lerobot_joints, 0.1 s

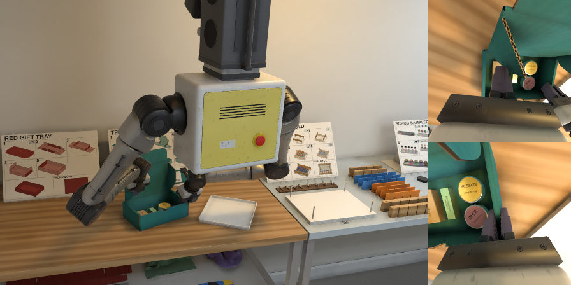R joints 28 23 -76 97 6 -68 65, 424 -42 59, 49 10 -87, 20 -98 0, 9. L joints 12 34 -45 114 10 -74 60, 442 171 141, 53 -6 -85, 10 -99 13, 0. Torso joints 747. Base. Camera -1192 662 985, 83 -43 -34, -44 -90 5
{"right_j1.pos": 27.9, "right_j2.pos": 23.3, "right_j3.pos": -75.8, "right_j4.pos": 97.1, "right_j5.pos": 5.8, "right_j6.pos": -68.4, "right_j7.pos": 65.5, "right_grip.pos": 10, "left_j1.pos": 12.4, "left_j2.pos": 33.7, "left_j3.pos": -45.2, "left_j4.pos": 114.5, "left_j5.pos": 10.2, "left_j6.pos": -74.0, "left_j7.pos": 60.1, "left_grip.pos": 0, "t1.pos": 747.0, "forward.pos": 0.0, "left.pos": 0.0, "turn_left.pos": 0.0}

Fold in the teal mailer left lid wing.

{"right_j1.pos": 28.0, "right_j2.pos": 23.4, "right_j3.pos": -75.9, "right_j4.pos": 97.2, "right_j5.pos": 5.9, "right_j6.pos": -68.3, "right_j7.pos": 65.2, "right_grip.pos": 6, "left_j1.pos": 9.3, "left_j2.pos": 37.7, "left_j3.pos": -44.1, "left_j4.pos": 117.6, "left_j5.pos": 10.8, "left_j6.pos": -72.7, "left_j7.pos": 60.3, "left_grip.pos": 16, "t1.pos": 747.0, "forward.pos": 0.1, "left.pos": 0.0, "turn_left.pos": 0.0}
